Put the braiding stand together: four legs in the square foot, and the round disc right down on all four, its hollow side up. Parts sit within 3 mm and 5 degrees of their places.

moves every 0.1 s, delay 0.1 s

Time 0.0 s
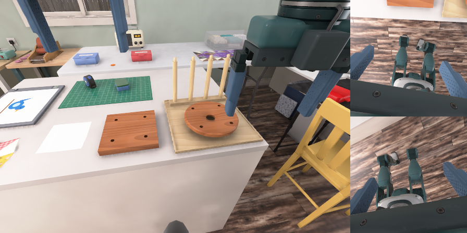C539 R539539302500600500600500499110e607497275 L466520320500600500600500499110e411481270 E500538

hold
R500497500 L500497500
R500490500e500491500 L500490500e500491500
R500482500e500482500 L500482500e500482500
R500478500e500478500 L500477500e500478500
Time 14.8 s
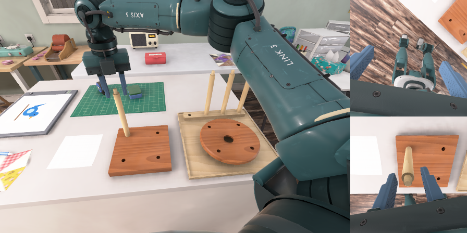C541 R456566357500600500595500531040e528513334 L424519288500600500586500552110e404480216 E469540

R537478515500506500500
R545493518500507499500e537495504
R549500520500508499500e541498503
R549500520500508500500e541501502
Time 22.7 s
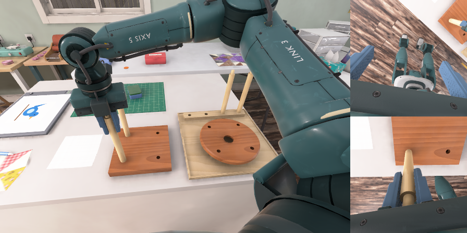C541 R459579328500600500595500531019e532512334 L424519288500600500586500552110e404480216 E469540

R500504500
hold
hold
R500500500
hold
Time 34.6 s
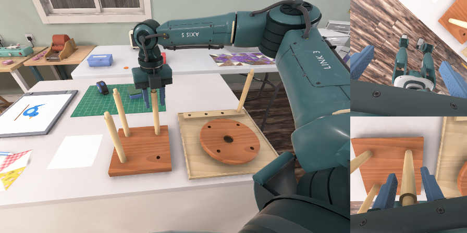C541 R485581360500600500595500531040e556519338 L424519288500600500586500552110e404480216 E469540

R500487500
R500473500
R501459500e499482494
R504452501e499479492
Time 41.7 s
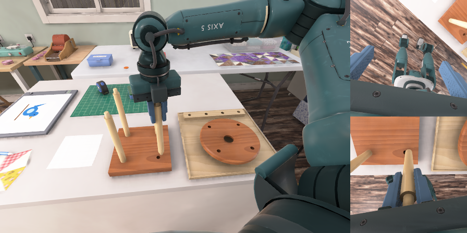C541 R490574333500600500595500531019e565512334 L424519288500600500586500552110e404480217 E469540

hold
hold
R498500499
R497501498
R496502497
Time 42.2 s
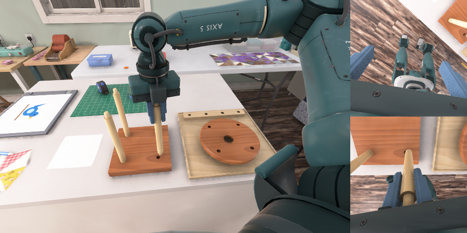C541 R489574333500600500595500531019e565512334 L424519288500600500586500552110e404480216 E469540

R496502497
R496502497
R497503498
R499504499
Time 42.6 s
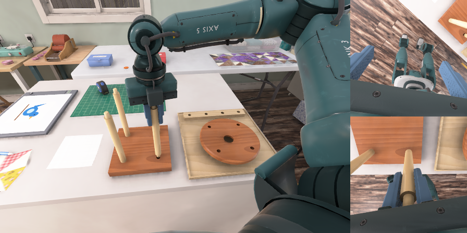C541 R488575331500600500595500531019e562512334 L424519288500600500586500552110e404480217 E469540

R500505500
R500505500
R500505500
R500505500
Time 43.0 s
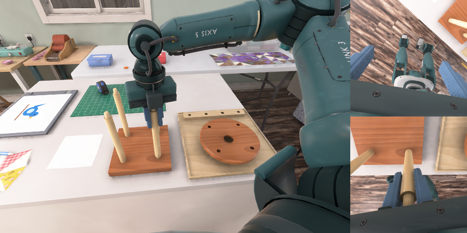C541 R488577331500600500595500531019e562513335 L424519288500600500586500552110e404480216 E469540

R500505500
R500505500
R500505500
R500505500
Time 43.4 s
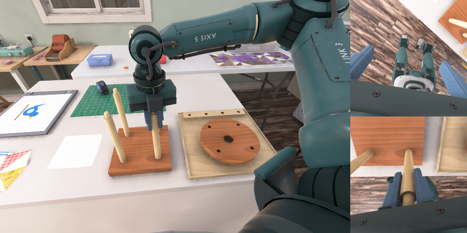C541 R488579331500600500595501531019e562514335 L424519288500600500586500552110e404480217 E469540

R500504500
hold
hold
R500500501
hold
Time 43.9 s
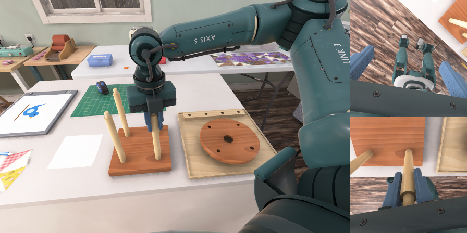C541 R488580331500600500595500531019e562514336 L424519288500600500586500552110e404480217 E469540

R500500500
hold
R500500500500500500521
R500500500500500500500
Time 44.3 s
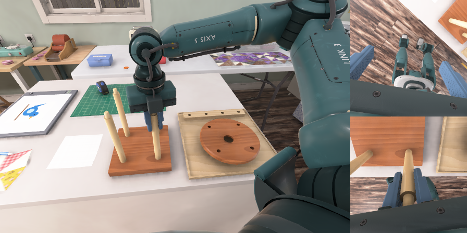C541 R488580331500600500595500531019e562514335 L424519288500600500586500552110e404480217 E469540

hold
hold
hold
hold
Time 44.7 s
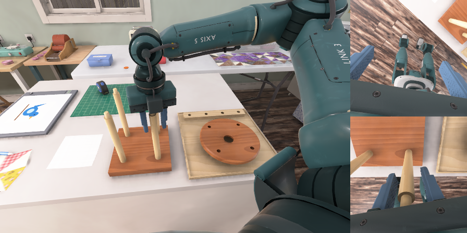C541 R488580331500600500595500531040e562514335 L424519288500600500586500552110e404480217 E469540

R500491500
R500479500
R500465500
R502457500500500500540
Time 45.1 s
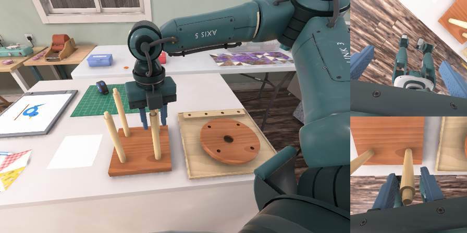C541 R488575331500600500595500531040e562513335 L424519288500600500586500552110e404480216 E469540

R511456502500500500540e511484490
R523462506500500500540
R536477509500500500540
R546492512500500499540
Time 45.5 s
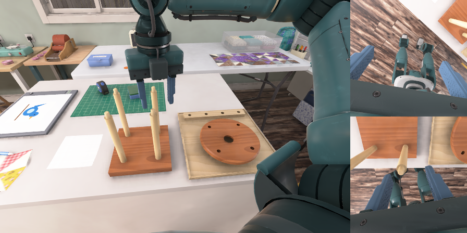C541 R493557333499600500595501531060e568507331 L424519288500600500586500552110e404480217 E469540

R550502513500500499534
R549508512
R545519511e539524485
R538530509
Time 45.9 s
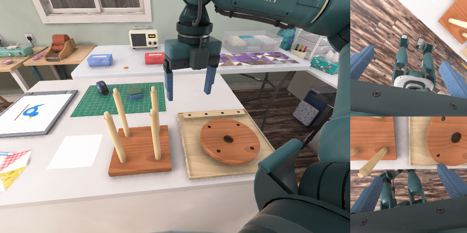C541 R516558338499600500595501531100e590518325 L424519288500600500586500552110e404480217 E469540

R529539508
R523545506
R520547505
R519547505
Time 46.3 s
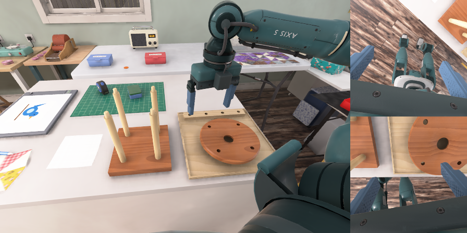C541 R527573341500600499595500531103e599527321 L424519288500600500586500552110e404480216 E469540

R518545505501499500500
R516540504
R512529503
R508519502
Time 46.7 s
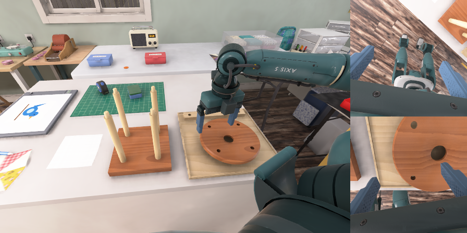C541 R535592343500600500595500532103e605536316 L424519288500600500586500552110e404480216 E469540

R504510501
hold
hold
hold
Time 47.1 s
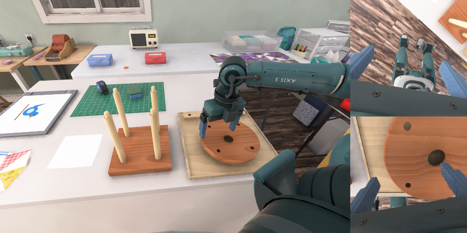C541 R537598343500600500595500532103e606538315 L424519288500600500586500552110e404480217 E469540

R499510500
R499521499
R499528499
R499530500
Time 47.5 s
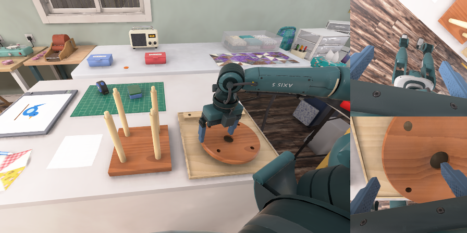C541 R537604343500600500595500532103e606538315 L424519288500600500586500552110e404480217 E469540

R499525500
R500518500
R500509500
R500503500
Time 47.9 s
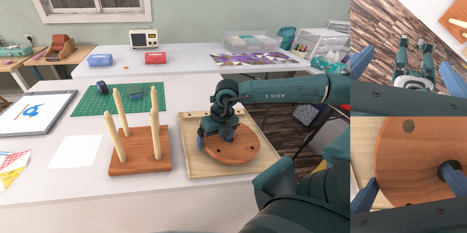C541 R537614343500600500595500532103e604540317 L424519288500600500586500552110e404480217 E469540

hold
R500500500500500500460
R500500500500500500460
R500500500500500500460
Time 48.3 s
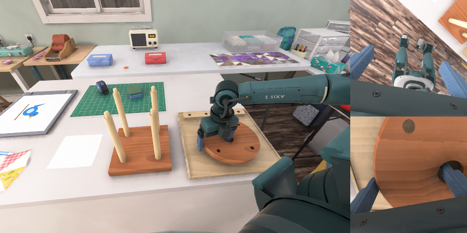C541 R537614343500600500595500532096e605540317 L424519288500600500586500552110e404480217 E469540

R500500500500500500460
R500500500500500500490
R500500500500500500490
R500500500500500500490
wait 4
R500490500
R499479500
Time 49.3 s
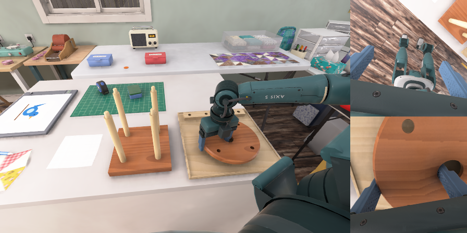C541 R537613343500600500595500532089e605540317 L424519288500600500586500552110e404480216 E469540

R496468500
R493460499
R490453499
R489449500500500500500
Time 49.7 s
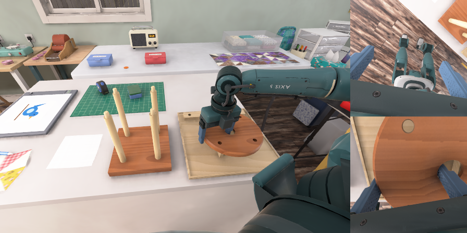C541 R535601343499600500595501531089e605538316 L424519288500600500586500552110e404480216 E469540

R489447500e491482507
R488448499
R487449499501500499500
R483450499
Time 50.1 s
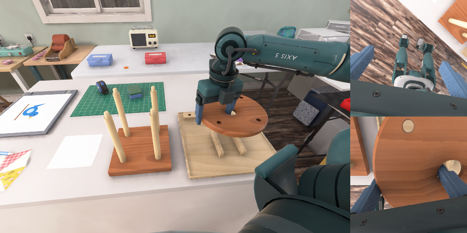C541 R530579343499600500595501531089e602532319 L424519288500600500586500552110e404480216 E469540

R473457499
R462465498
R454479497e461470517
R449490497
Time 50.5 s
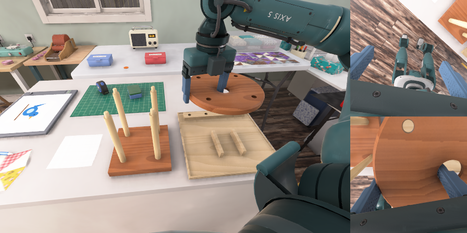C541 R516559342499600500595501531089e586517327 L424519288500600500586500552110e404480216 E469540

R448497497
R447499497
R447500497
R447500497e450488507
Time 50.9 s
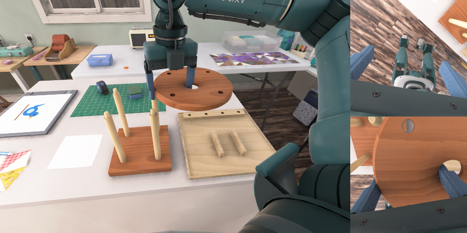C541 R496558341500600500595500531089e570512332 L424519288500600500585500552110e404480216 E469540

R447500498e450489503
R447500498e449493500
R450504498e452499499
R457508498e458502498
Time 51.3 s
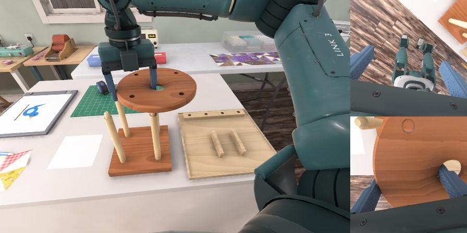C541 R473558340499600500595500531089e547508334 L424519288500600500585500552110e404480216 E469540

R469510499e469503498
R482509500e482503498
R492506501
hold
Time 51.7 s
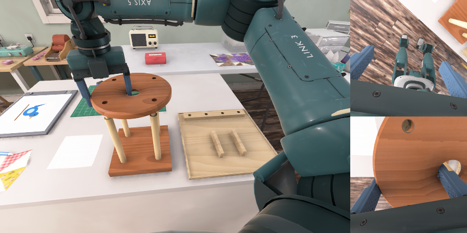C541 R458562339499600500595501531089e534509333 L424519288500600500585500552110e404480216 E469540

hold
hold
R500500500
R499502501500500499500
R499503501
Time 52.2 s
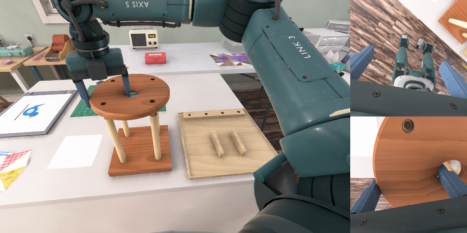C541 R458563339499600501595501531089e533510333 L424519288500600500586500552110e404480216 E469540

R499504501
R500504500500500499500
R500504500
R500504500
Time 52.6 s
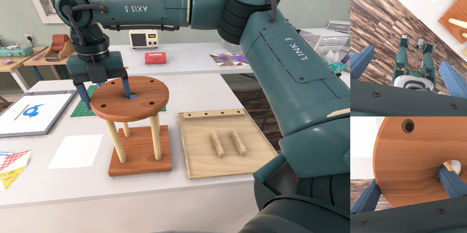C541 R457565339500600500595500531089e532511334 L424519288500600500586500552110e404480216 E469540

R500504500
R501504500
R501504500
R500504500
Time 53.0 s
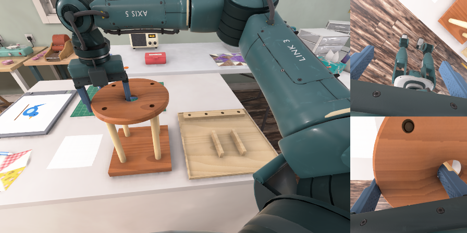C541 R457567339500600500595500531089e532512334 L424519288500600500586500552110e404480216 E469540

R500504500
R500503499
hold
hold
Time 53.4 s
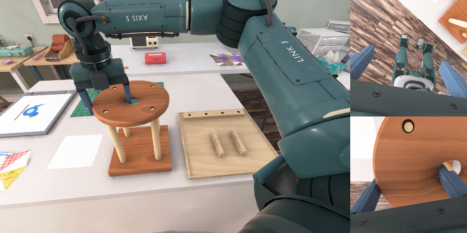C541 R457569339500600500595500531089e532512334 L424519288500600500586500552110e404480217 E469540

hold
R500502500500500500514
hold
hold
hold
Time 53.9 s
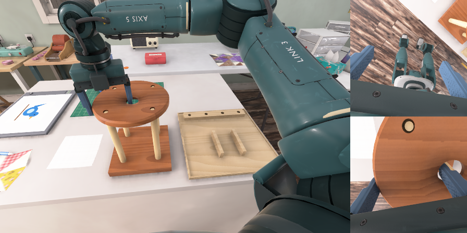C541 R457569339500600500595500531100e532513335 L424519288500600500586500552110e404480217 E469540

R500493500
R500482500
R502469499
R504457497
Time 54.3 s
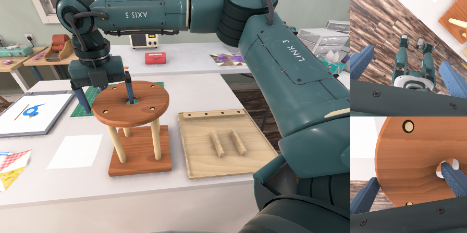C541 R457564339500600500595500531103e532510333 L424519288500600500586500552110e404480216 E469540

R511455491e509478491
R523462480
R532473474
R535482472
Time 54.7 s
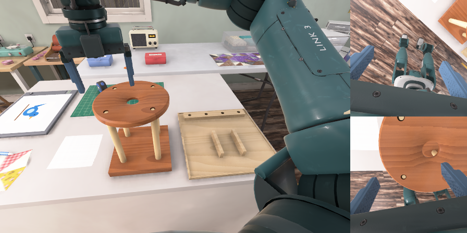C541 R463548335500600501595500531103e537503331 L424519288500600500586500552110e404480217 E469540

R530489475
R522494482
R513497490
R505499496e505497497
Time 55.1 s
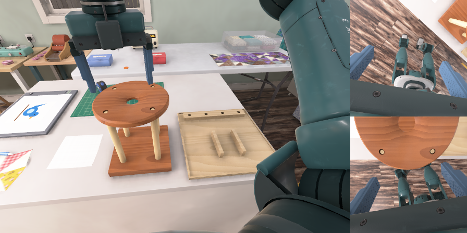C541 R475542325499600501595500531103e549500330 L424519288500600500586500552110e404480217 E469540

hold
hold
hold
hold
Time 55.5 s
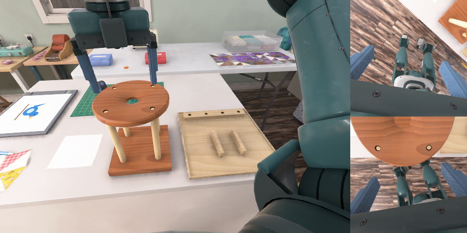C541 R477542324500600500595500531103e550499329 L424519287500600500586500552110e404480217 E469540

hold
hold
hold
hold
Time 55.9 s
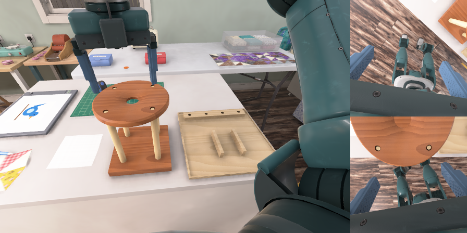C541 R477542324500600500595500531103e550499329 L424519288500600500586500552110e404480217 E469540

hold
hold
hold
hold
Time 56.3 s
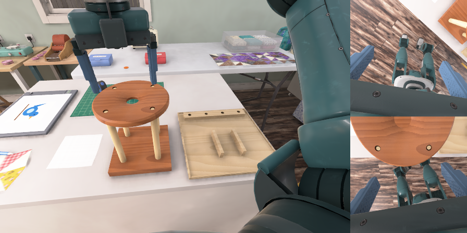C541 R477542324500600500595500531103e550499329 L424519288500600500586500552110e404480217 E469540

done
